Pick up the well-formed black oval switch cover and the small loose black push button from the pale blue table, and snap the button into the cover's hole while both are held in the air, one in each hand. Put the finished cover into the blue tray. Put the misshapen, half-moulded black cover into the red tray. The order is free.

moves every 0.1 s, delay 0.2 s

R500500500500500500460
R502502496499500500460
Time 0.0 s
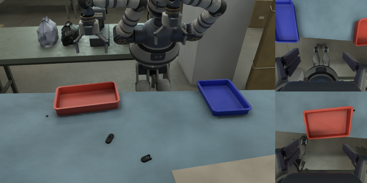C535 R446616500500600500401500490120e501568539 L538610511500600500401500490120e597574538

R506505490497500500460
R513510478495499499500
R519515467492499498460
R524519458489499498460
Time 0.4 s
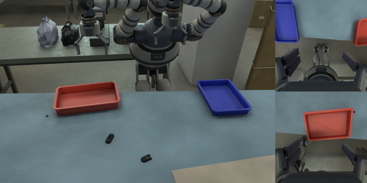C535 R448618496501600496401500490098e502569538 L538610511500600500401500490120e597574538

R527522453488499497460e506505498
R529522451487498497460e503502499
R528521450486498497460e502503498
R529521451486499498460e503505495
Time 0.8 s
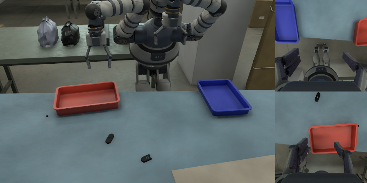C535 R459626479504598483401502488076e504571536 L538610511500600500401500490120e597574538

R529522450486499497460
R529521450486499497467
R528522451486499497500
R529522451486499498500
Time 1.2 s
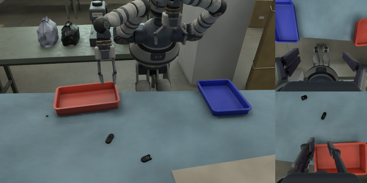C535 R470635459508594466401503486031e505575533 L538610511500600500401500490120e597574538

R529522451487498498500e495511487
R529522451487498497500e487507487
R528521450486499497500e482507485
R528520451485499497500
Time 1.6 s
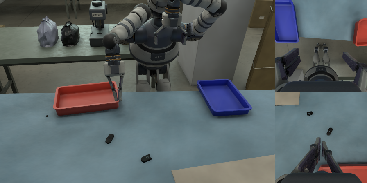C535 R483645437512586450402504483004e503580527 L538610511500600500401500490120e597574538

R529520451486499497500
R529521451486499497500
R528521450486499497500e489533478
R527521451486499497500
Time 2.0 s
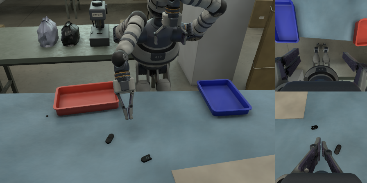C535 R493652421515577438402504481004e499589519 L538610511500600500401500490120e597574538

R525520452486499498500
R523522459488499498500
R517522469490499498500
R511520481
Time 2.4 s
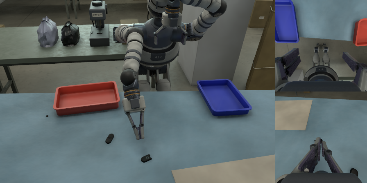C535 R503661403518566427402504479004e495607510 L538610511500600500401500490120e597574538

R505515490496499499500
R502509496
R500504498
hold
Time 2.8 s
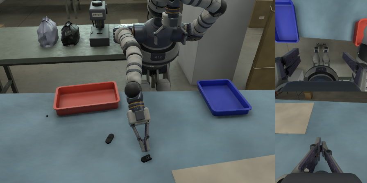C535 R506667398520562424403504478004e493618508 L538610511500600500401500490120e597574538

hold
hold
hold
R500503500
R500505500
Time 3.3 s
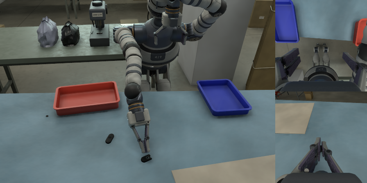C535 R506668398520561424403504478004e493618508 L538610511500600500401500490120e597574538

R500506500
R500505500
R500506500
R500506500
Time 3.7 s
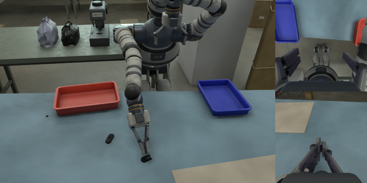C535 R506670398520561424403504478004e492620508 L538610511500600500401500490120e597574538

R500506500
R500506500
R500506500
R500500500
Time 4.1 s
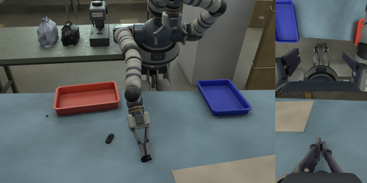C535 R506672398520561424403504478004e492621507 L538610511500600500401500490120e597574538

hold
hold
hold
hold
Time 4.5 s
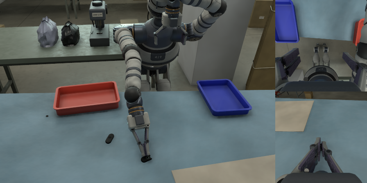C535 R506672398520561424403504478004e492621507 L538610511500600500401500490120e597574538

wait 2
R500501500
R500502501
R500502503501500500500
R499502506502500500500
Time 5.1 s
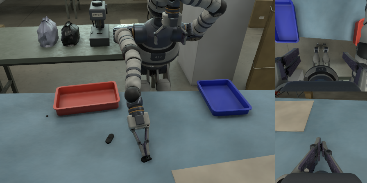C535 R506672398520561424403504478004e492621507 L538610511500600500401500490120e597574538

R498502511504500501500
R497502516506500501500
R496502522508500502500
R496502527509500502500
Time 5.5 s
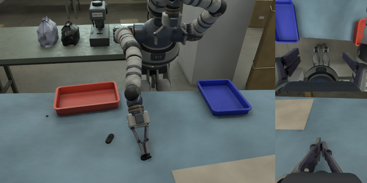C535 R506672402520565426403505478004e494615508 L538610511500600500401500490120e597574538

R496502530511500502500
R495502532512500502500
R494503532513500502500
R494503532514500502500
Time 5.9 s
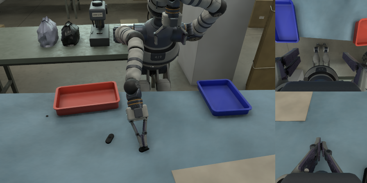C535 R504672414518575437402505478004e498604512 L538610511500600500401500490120e597574538

R495503532515500502500e504485507
R495501531515500503500e501485507
R494501531515501503500e500487505
R494500529515501503500e499489505
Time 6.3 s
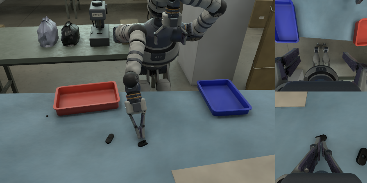C535 R502673425516585450402506479004e500597515 L538610511500600500401500490120e597574538

R495501527515500502500e498493503
R495502526514500502500e497495501
R496501522512500502500e497496501
R497500517510500502500e499499500
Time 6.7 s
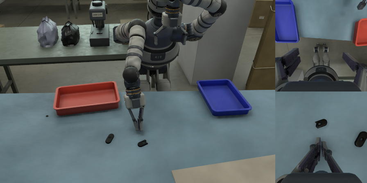C535 R500674437512594468402507481004e499593517 L538610511500600500401500490120e597574538

R498500511507500501500
R499501507505500501500
R499501504
hold
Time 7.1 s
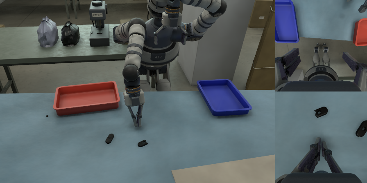C535 R499674442511597477402507482004e499592517 L538610511500600500401500490120e597574538

hold
hold
R500496500501503500500
R500492500502508499535
R500489501503515499500e499496502
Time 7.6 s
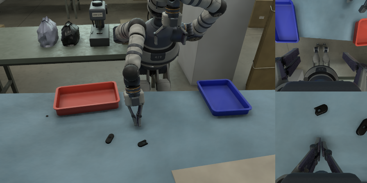C535 R499674442510597478402507483004e499592517 L538610511500600500401500490120e597574538

R500490503505522499500e499498500
R500494503506529499500e500502498
R500499504507533499500e500506496
R500502504507534499500e500508496
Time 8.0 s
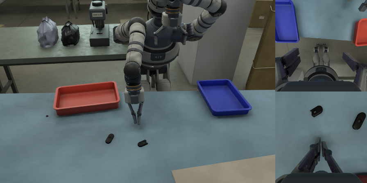C535 R499670443506598481401508511008e499592517 L538610511500600500401500490120e597574538

R499501504507534499500
R500501505508534498500
R500502505508534498500
R500502504507533499500
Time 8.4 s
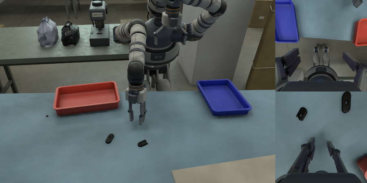C535 R498670444501599488414507550039e500596516 L538610511500600500401500490120e597574538

R500502504506531499500
R501501503505524499500
R500501502504516499500
R500500501502508499500
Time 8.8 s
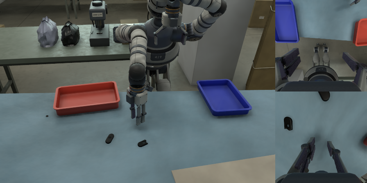C535 R499671446500600498447501585039e499601513 L538610511500600500401500490120e597574538

hold
R500500500
hold
hold
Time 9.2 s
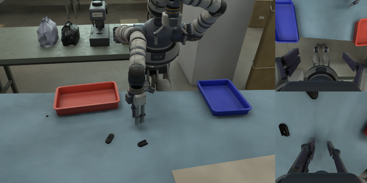C535 R499671446500600500453500588039e498602513 L538610511500600500401500490120e597574538

R500500499499497501468
R501500497498494501500
R501499494497490501500
R501499491496486501500
R501499490496483501500
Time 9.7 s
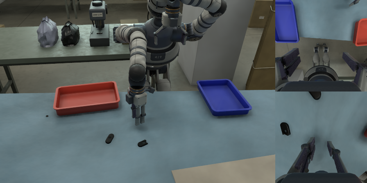C535 R499671445499600497444502583038e498602513 L538610511500600500401500490120e597574538

R502500489495481501500
R502499489495481501500
R502499488494481501500
R502499489494481501500
